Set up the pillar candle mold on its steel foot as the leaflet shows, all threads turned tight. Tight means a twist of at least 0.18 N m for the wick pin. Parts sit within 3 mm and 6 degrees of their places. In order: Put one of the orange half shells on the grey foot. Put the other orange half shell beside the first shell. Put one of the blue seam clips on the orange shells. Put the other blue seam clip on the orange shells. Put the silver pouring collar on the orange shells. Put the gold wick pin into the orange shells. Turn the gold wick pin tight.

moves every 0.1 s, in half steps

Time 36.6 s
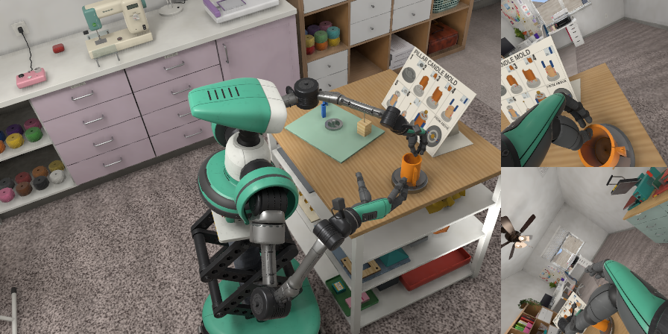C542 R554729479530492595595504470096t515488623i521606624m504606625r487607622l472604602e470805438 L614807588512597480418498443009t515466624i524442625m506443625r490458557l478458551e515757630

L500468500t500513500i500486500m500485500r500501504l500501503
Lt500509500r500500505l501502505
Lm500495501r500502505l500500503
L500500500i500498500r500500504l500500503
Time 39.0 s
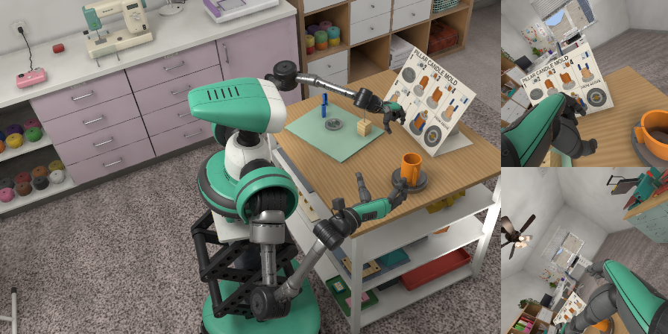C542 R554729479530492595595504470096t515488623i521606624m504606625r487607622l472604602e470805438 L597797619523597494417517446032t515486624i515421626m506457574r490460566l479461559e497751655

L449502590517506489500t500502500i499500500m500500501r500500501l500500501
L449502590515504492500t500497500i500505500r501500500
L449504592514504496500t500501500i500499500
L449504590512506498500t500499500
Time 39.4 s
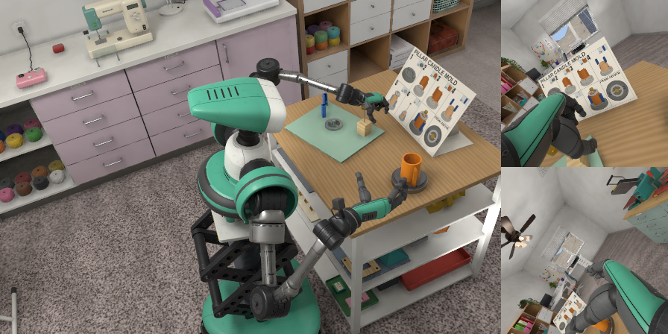C542 R554729479530492595595504470096t515488623i521606624m504606625r487607622l472604602e469805438 L586798639529596504417527452031t515485625i515422626m506457575r491460566l478461560e480752667

L449506590510506499500t500501500e418506534
L451506590508504499500i500499500e419506528
L451506592506504501500r499500500e422512522
L451508592507504503500e422512518
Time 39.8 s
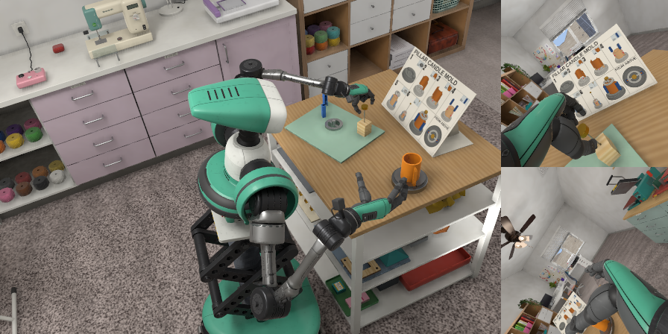C542 R554729479530492595595504470096t515488623i521606624m504606625r487607622l472604602e470805438 L575799659529595509415530457032t515486625i515421626m506456575r490460566l478461560e462754674

L451508592505506503500e427510511
L451510590503506506500e432512506
L451508592503506508500
L451514592501506510500
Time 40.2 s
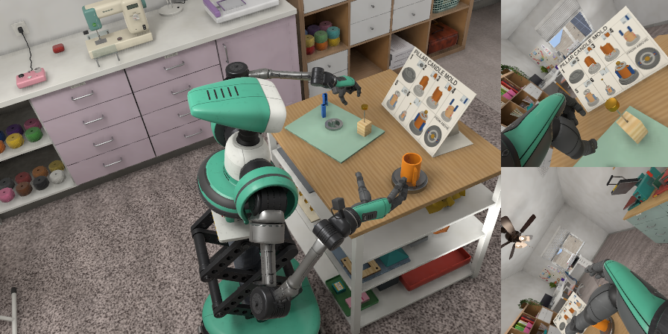C542 R553729479530492595595504470096t515488623i521606624m504606625r487607622l472604602e469804438 L564801679525596511412527462032t515486625i515421626m506456575r490460566l478461560e447757675

L453514594499506510500
L453514594498506512500
L453516592496506517500
L453518592495506519500
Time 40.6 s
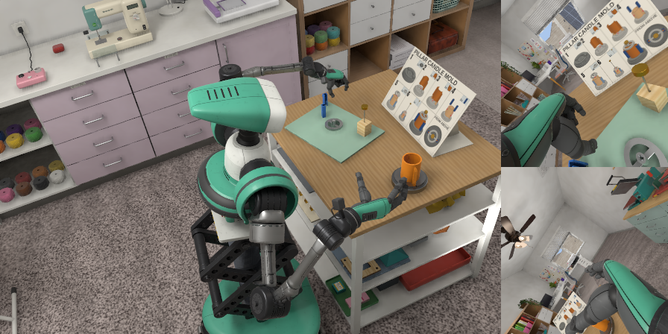C542 R553729479530492595595504470096t515488623i521606624m504606625r487607622l472604602e469805438 L553805700515599507408517465032t515486625i515421626m506456575r490460566l478461560e440758675

L455522592491508524500
L457526589489508524500
L461528579492506517500
L467530565497504508500
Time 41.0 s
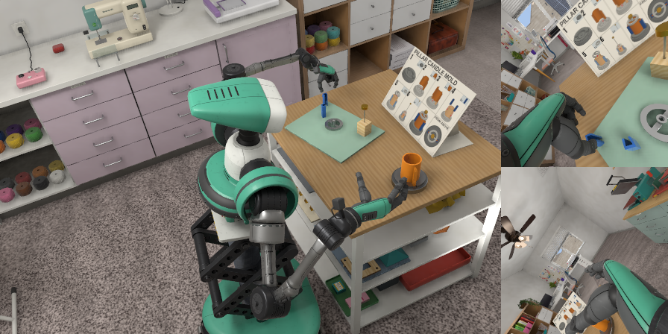C542 R554729479530492595595504470096t515488623i521606624m504606625r487607622l472604602e469805438 L543811718502600500405502469032t515486625i515421626m506456575r490460566l478461560e443758675

L476530544
L485526524500500500500
hold
hold
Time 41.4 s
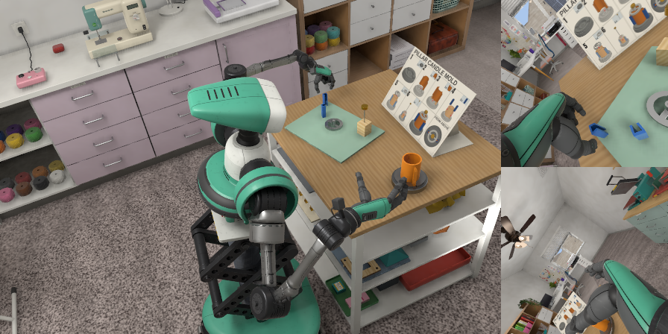C542 R554729479530492595595504470096t515488623i521606624m504606625r487607622l472604602e469805438 L541815722501600500405501470032t515486625i515421626m506456575r490460566l478461560e444759675

hold
L500500500
L500504500t500496500i500504500
L500516500t500495500i500505500
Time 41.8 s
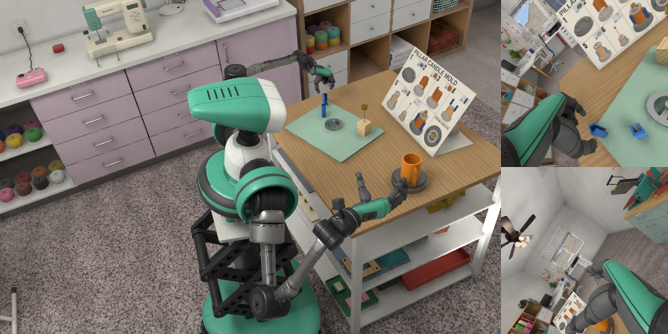C542 R553729479530492595595504470096t515488623i521606624m504606625r487607622l472604602e469805438 L541816722501600500405501470030t515484625i515422626m506456575r490460566l478461560e444759675

L500526500500498502500t500495500i500505500
L500528500t500495500i500506500
L502526500t500496500i500506500
L500524500t500496500i500506500
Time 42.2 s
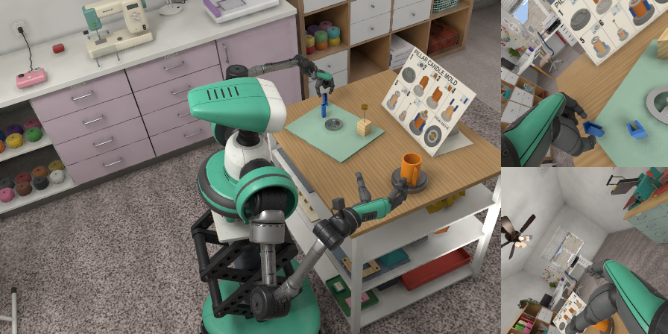C542 R554729479530492595595504470096t515488623i521606624m504606625r487607622l472604602e469805438 L541822722500600500405500469021t515479625i515429626m506456575r490460566l478461560e446760675

L498518500t500496500i500506500
L500510500t500495500i500506500
L500502498t500495500i500506500
Lt500495500i500506500
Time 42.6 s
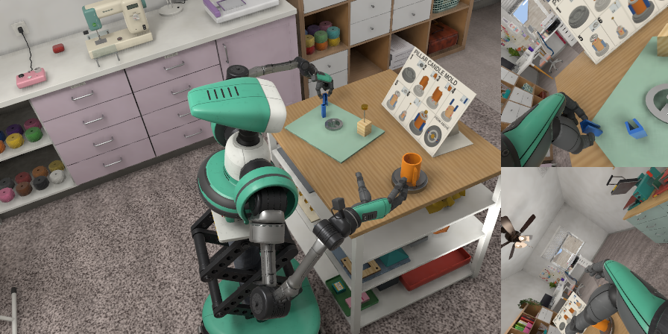C542 R554729479530492595595504470096t515488623i521606624m504606625r487607622l472604602e469805438 L541824722500600500405500469012t515473625i515436626m506456575r490460566l478461560e446760675

Lt500495500i501506500
Lt500495500i501506500
Lt500499499i500504499
Lt500494498i500508497m500500499r500500499l501500499
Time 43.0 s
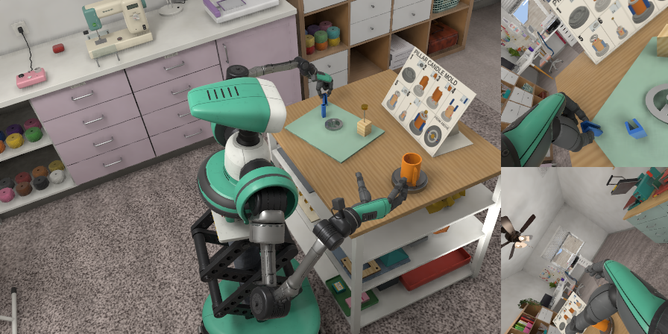C542 R554729479530492595595504470096t515488623i521606624m504606625r487607622l472604602e469805438 L541824722500600500405500469008t515472625i516440626m506456575r490460566l478461560e446760675

Lt501488496i502513495m500500497r500500497l501500497
Lt502483495i503515495
L500498500t502483495m500500497r500500497
L500490500i502515495m500500497r500500497l501500497
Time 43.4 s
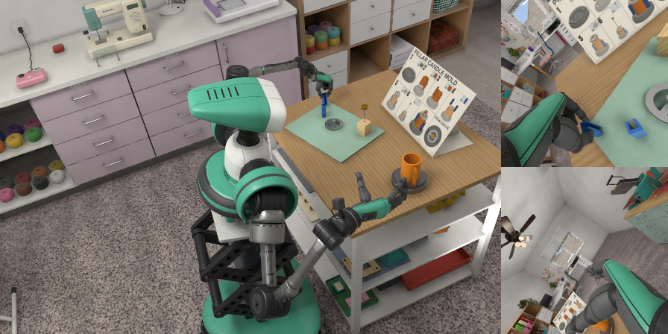C542 R554729479530492595595504470096t515488623i521606624m504606625r487607622l472604602e469805438 L541824722500600500405500469006t515470624i517441626m506456571r490460563l479461557e446760675

L500480500i502516494m500500497
L500472500t502483495m500500497r500500497
L500468500m500500497r500499497l500500498
L500470500m500500497l500500498
